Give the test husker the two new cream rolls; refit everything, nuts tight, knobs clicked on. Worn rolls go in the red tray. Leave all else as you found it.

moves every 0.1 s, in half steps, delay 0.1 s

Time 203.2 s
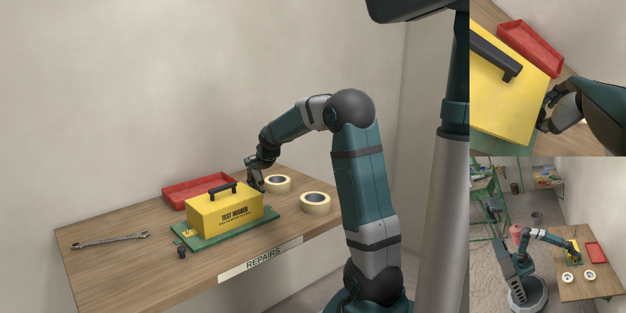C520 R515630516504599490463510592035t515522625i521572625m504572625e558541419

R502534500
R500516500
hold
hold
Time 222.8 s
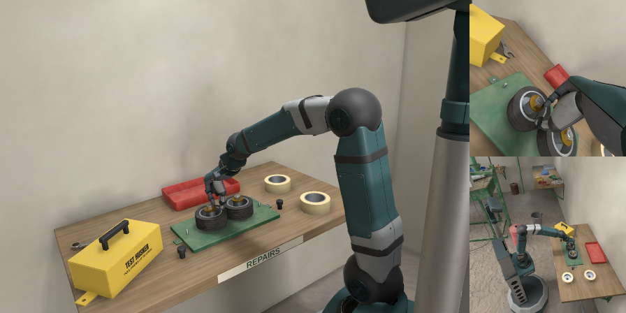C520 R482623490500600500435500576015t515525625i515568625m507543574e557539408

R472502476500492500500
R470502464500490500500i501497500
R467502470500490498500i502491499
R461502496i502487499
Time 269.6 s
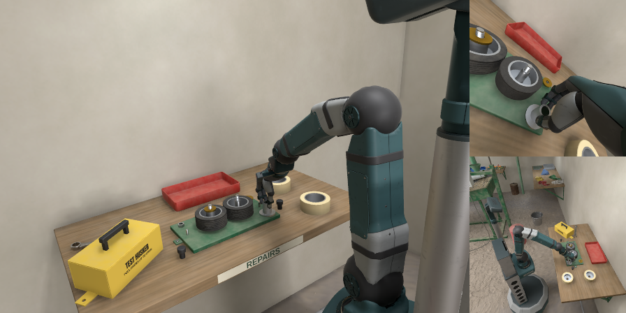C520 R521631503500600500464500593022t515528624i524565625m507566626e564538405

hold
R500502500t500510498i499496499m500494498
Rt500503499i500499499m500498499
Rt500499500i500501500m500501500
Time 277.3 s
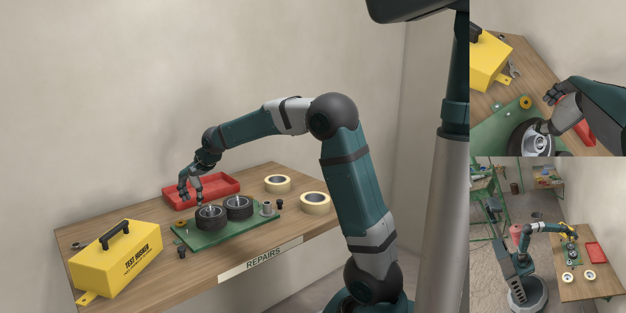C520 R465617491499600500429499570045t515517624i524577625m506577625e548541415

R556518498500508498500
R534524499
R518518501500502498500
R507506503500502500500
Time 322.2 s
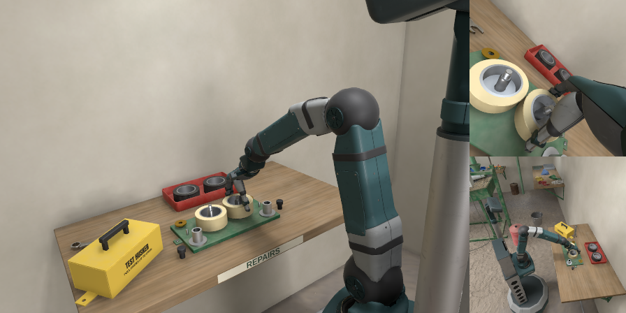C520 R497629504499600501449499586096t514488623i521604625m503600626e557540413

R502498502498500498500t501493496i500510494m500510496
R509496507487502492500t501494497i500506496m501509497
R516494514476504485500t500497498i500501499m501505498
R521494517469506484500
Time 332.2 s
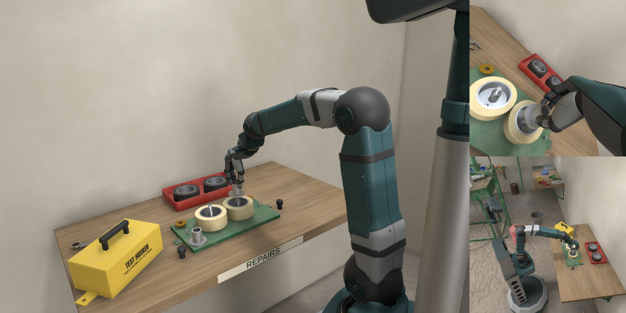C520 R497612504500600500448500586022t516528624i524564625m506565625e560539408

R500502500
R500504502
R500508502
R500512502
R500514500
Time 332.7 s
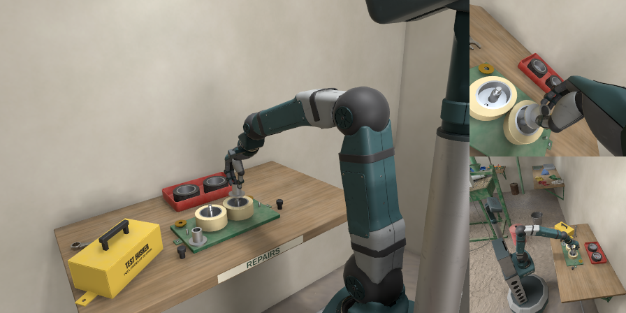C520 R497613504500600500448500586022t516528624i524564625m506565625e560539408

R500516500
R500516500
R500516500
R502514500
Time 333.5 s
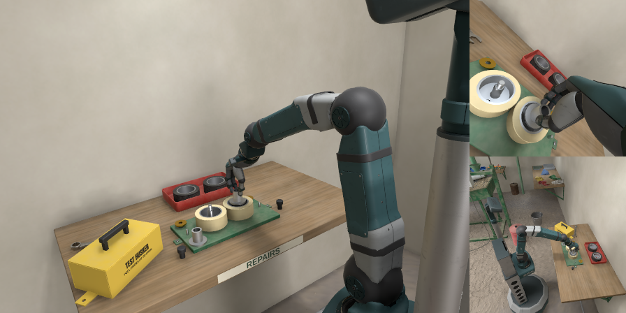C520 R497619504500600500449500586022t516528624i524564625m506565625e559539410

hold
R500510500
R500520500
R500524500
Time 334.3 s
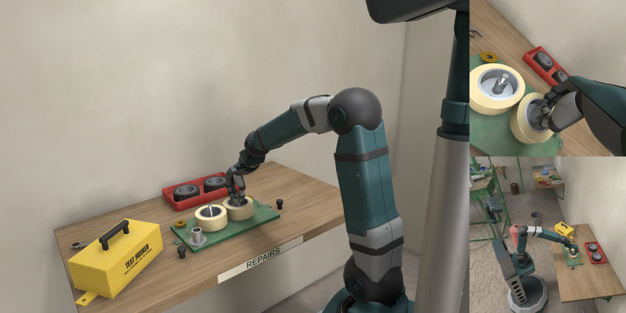C520 R497626505500600500448500586022t516528624i524564625m506565625e558539412

R500508500
R500504500
hold
hold
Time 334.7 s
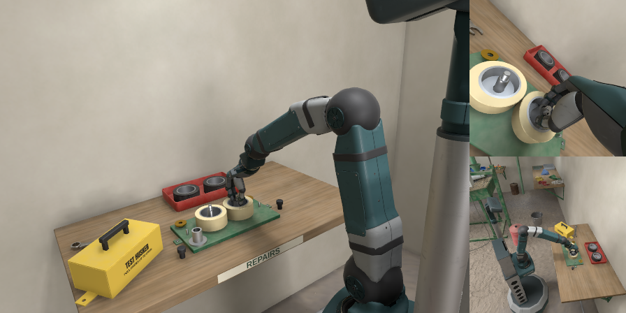C520 R497627504500600500448500586022t516528624i524564625m506565625e557539412

hold
Rt501510498i499495499m500495498
R500502500t500501500i500500501m500499500
Rt500498500i500502500m500502500
R500498500t500497500i500503500m500504500
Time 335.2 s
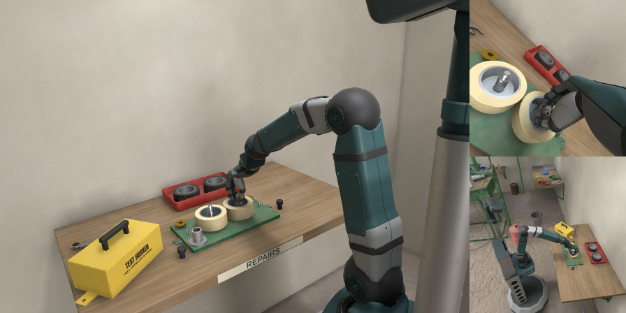C520 R497627504500600500448500586024t516526625i524565626m506566625e557539412

R500490500m500503500
R500480500
R500472502i500501500
R503466506i500501500
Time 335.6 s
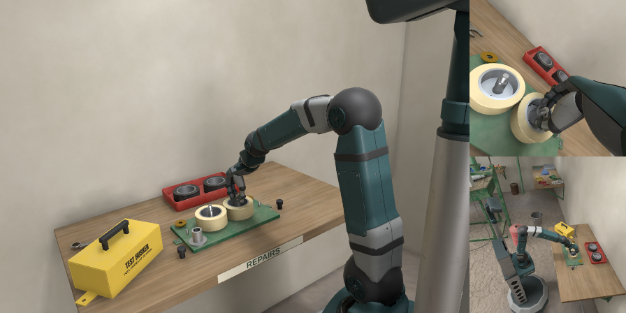C520 R497624504500600500448500586029t516524624i524568625m506569625e558539412

R509472517500502500500i500501500
R517482532500506500500t499500500
R526498555500510500500i499501500
R533512572500514500500
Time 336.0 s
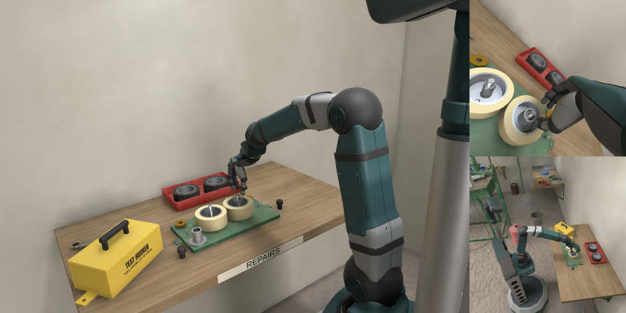C520 R500619510500600500451500587030t515524624i524569625m506569625e558539412

R538528579500514500500i500501500
R537538575500512500500
R531542556500510500500
R519540536
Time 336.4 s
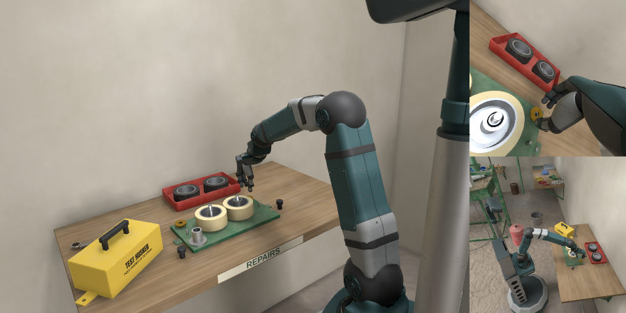C520 R506626526500600500460500592031t515524624i524570625m506569625e555543423

R511524517502502500500
hold
hold
hold
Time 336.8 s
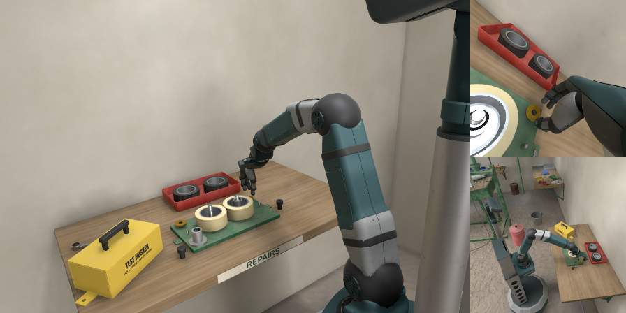C520 R508630529500600500462500592031t515524624i524570625m506569625e554544428

R493508497t500494500i500505500m500506500
R487518492500498500500t500493500i500507500m500508500
R487524494m500506500
R493526495500498500500
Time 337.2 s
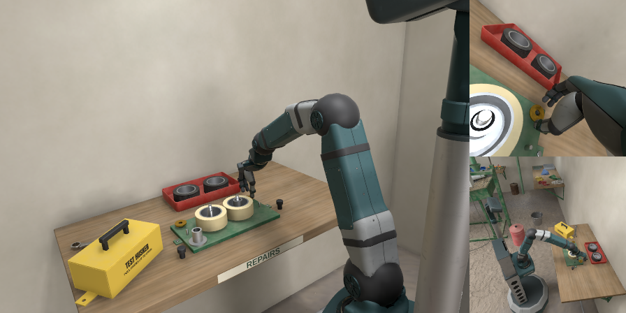C520 R507632528500600500461500592042t515519624i524575625m506575625e553545428

R496524499
R498518498
R500510500
hold
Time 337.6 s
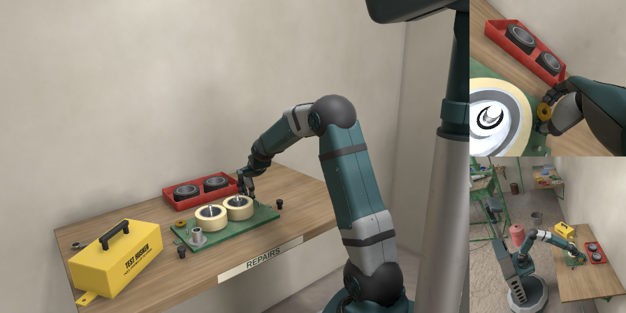C520 R506637527500600500460500592044t515517624i524577625m506577625e552545430

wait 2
Rt500506500i500495500m500495500
hold
Rt500506500i500495500m500495500
Rt500505500i500495500m500495500
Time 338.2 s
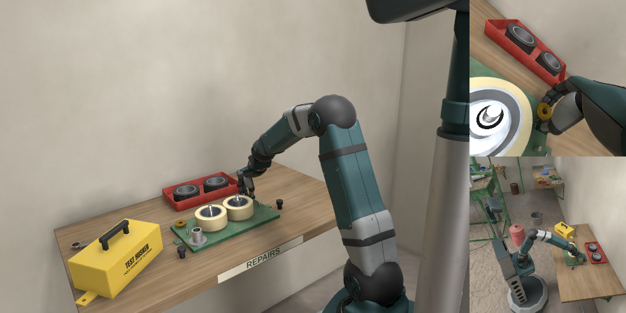C520 R506637527500600500460500592037t515521625i524573625m506573625e552545430

Rt500504500i500495500m500495500
Rt500499500i500495500m500500499
Rt500504499i499499499m500498499
Rt501510498i499497499m500496499
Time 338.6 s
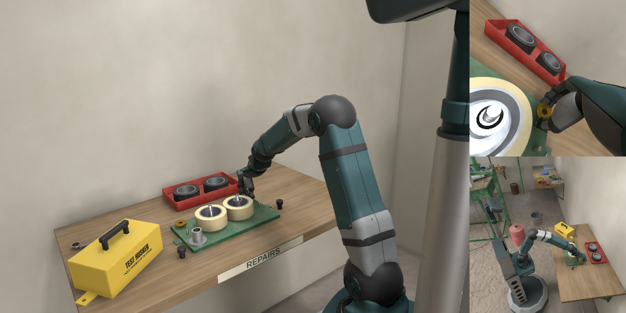C520 R506637527500600500460500592031t515523625i524568626m506570626e552545430

Rt501515497i499496499m500494499
Rt501511497
R500494500t501510498
R500484500
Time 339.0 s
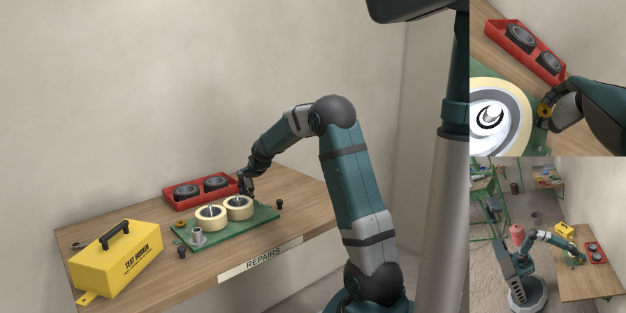C520 R506637527500600500460500592029t515525624i524569625m506570626e552545430

R497468496i499495499
R497448490
R491434477500496500500t500511498m500494498
R484430458500494500500t500512497i500495499
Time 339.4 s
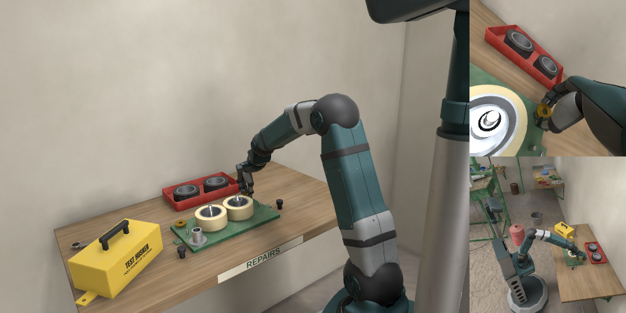C520 R506631527500600500460500592029t515525624i524569625m506570626e553544427

R475438437500490500500
R468450422500486500500m500493498
R469472424498486500500t501513497i499494499
R473494437498490500500t501514496i499493498m500492497
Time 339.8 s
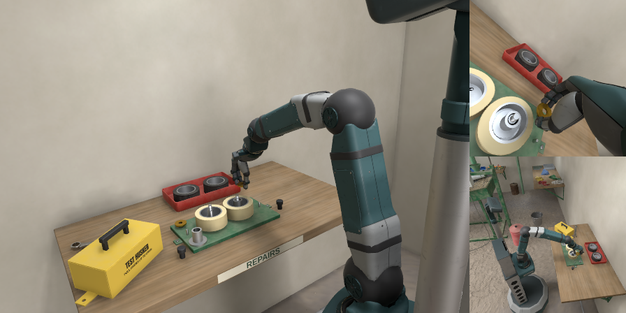C520 R501617514500600501453499588029t515525624i524568625m506570626e557540415

R479514457498492500500
R489526477
R495522491i499494499
R498512498
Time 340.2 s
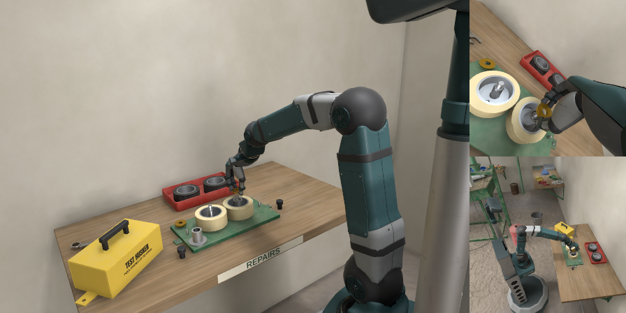C520 R497619504500600500448500586028t515525624i524568625m507569625e559539410

hold
hold
hold
R498500500499488490500
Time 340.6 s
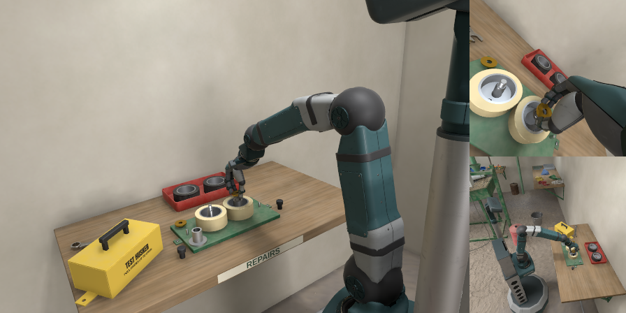C520 R497621504500600500448500586028t515525624i524568625m507570625e559539410

R496502501497476480500
R496504501497470476500
R498504498497472478500
R498506498498482488500
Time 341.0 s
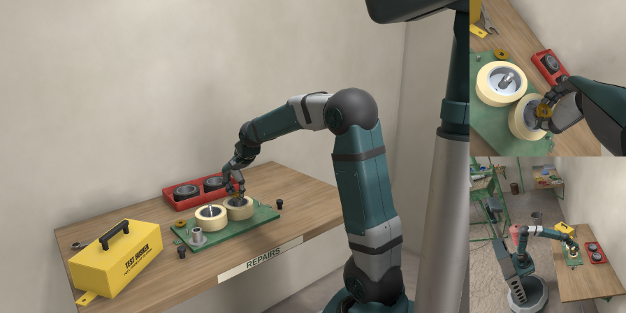C520 R497621504514599500435509576028t515525624i524568625m507570625e557540413

R498508500499494496500
R500508500
R500508500
R500508500
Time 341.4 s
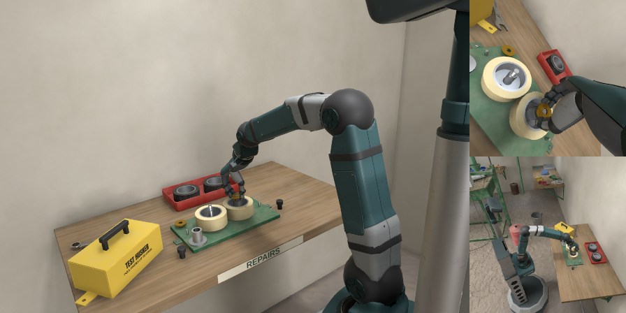C520 R497623504517598500432512572028t515525624i524568625m507570625e555540415

R500510500
R500512500
R500510500
R500508500
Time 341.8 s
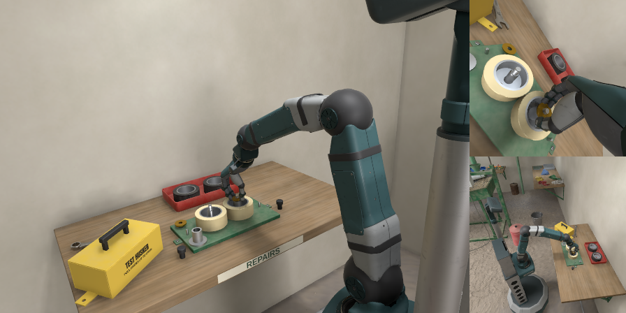C520 R497625504517599500432512572028t515525624i524568625m507570625e555540415

R500506500
hold
hold
hold
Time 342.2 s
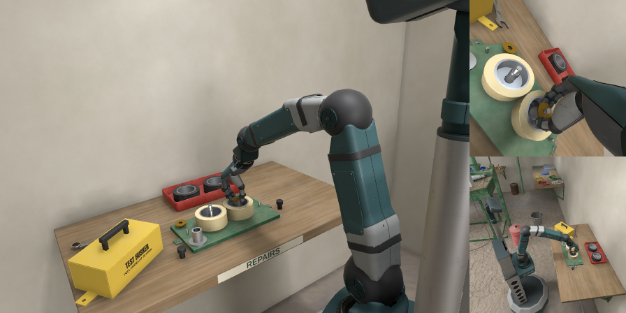C520 R497626504517599500432512572028t515525624i524567625m507569625e555540415

R502504500t501507499i499497499m500496499
Rt500501500i500501500m500499500
Rt500498500i500502500m500502500
R500500500t500496500i500504500m500504500
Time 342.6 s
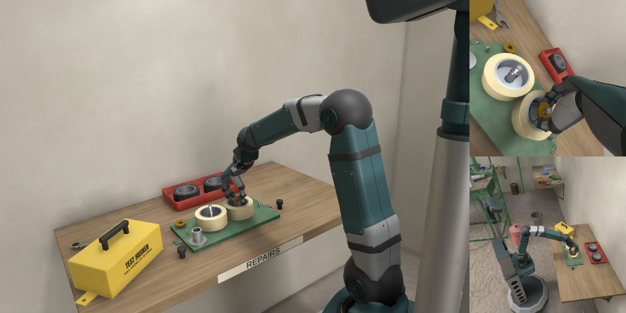C520 R497626504517599500432512572030t515524624i524568625m507570625e555540415

R500488502t500490500i500512500m500510500
R500476500t500489500i500512500m500511500
R498464498t500493500i500508500m500507500
R495458493
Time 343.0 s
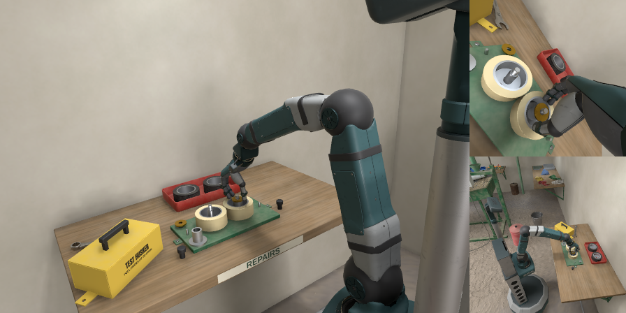C520 R497623504517599500432512572051t515514624i524580625m507581625e555540415

R483460478500498502500
R466466461501496506500
R449480441501494508500
R437492426501492510500
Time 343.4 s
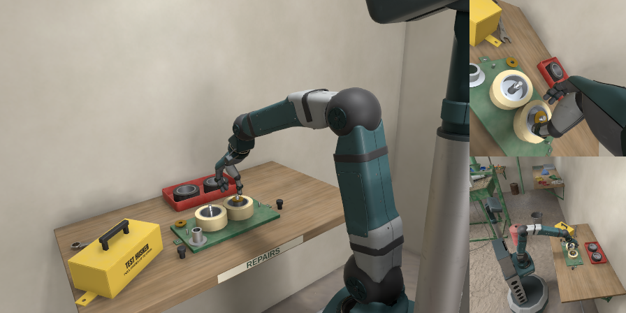C520 R492615498514599501430510571054t515512624i524581625m507582625e557539411

R431506419500492512500
R429516417500492512500
R430524419498490512500
R435532427497492510500
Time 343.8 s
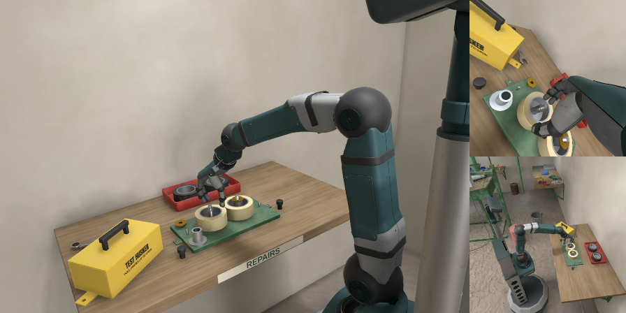C520 R478617481506600501425503566054t515512624i524581625m507582625e559538405

R451536444497494508500
R468534462499496506500
R483522480
hold
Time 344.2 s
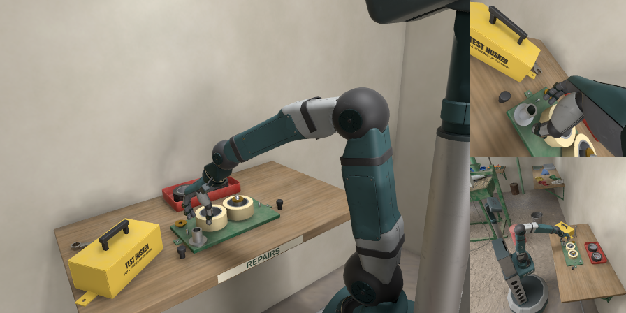C520 R469624471500600500422500562054t515512624i524581625m507582625e558538404

hold
hold
R493508491500498500500t500506500i500495500m500495500
R487516484500496500500
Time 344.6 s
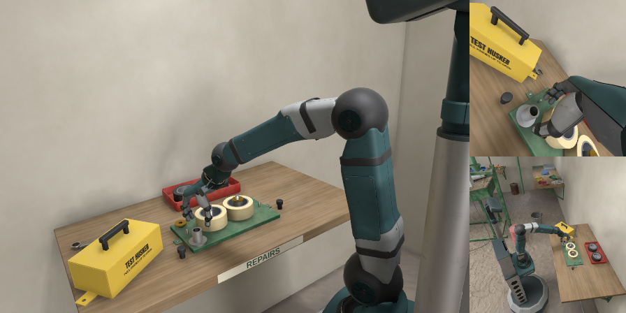C520 R469624470500600500422500562054t515513624i524581625m507581625e558538404

R490522485500496500500t500505500i500495500m500495500
R495524493t500504500i500495500m500495500
R497524496t500504500i500495500m500495500
R498520498i500495500m500495500
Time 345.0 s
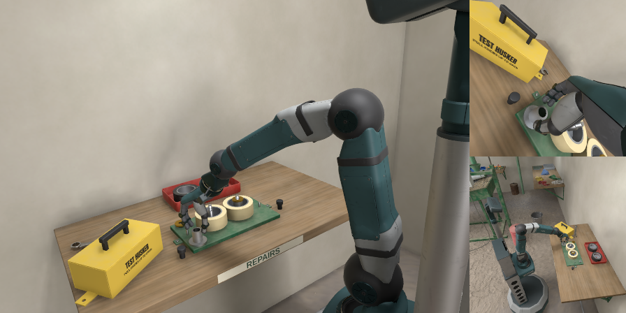C520 R467629468500600500420500560040t515519624i524574625m507574625e556539405

R500512500t500504500i500495500m500495500
Rt500504500i500495500m500495500
Rt500504500i500494500m500495500
Rt500504500i500494500m500495500
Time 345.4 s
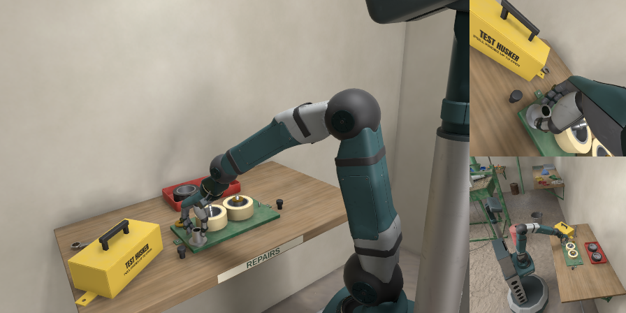C520 R467631468500600500420500560029t515524624i524568626m507568625e555539406

Rt500504500i500494500m500495500
Rt499500500i500494500m499500500
Rt500504499i499498499m500498499
Rt501512497i499496498m500495498
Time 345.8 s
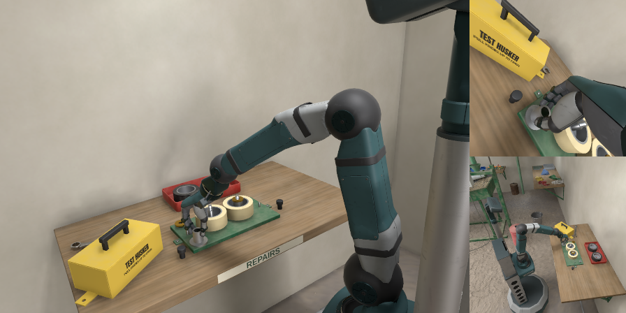C520 R467631468500600500420500560025t515524625i525562626m506566626e555539406

Rt502517496i499495498m500493498
Rt501515496i499494498
Ri498493498m499493497
R500498500
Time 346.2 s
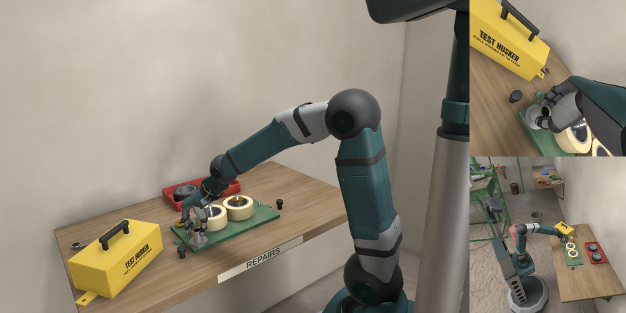C520 R467631468500600500420500560022t515527624i524563625m506565626e555539406

R500490500
R500476500
R500456502
R503438504
